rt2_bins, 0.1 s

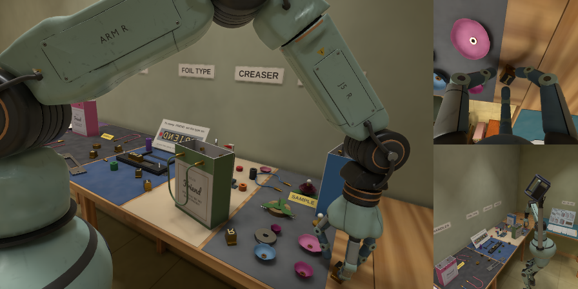R 316 -465 34, 0 1 -100, -34 -94 0, 39, tips 0 -28 146, 24 14 147, -24 14 146. Base. Camera -151 -429 396, 82 49 -31, 53 -85 5

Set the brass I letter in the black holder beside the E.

0 128 128 127 128 128 128 183 128 128 128 128 128 128 128 128 128 128 128 128
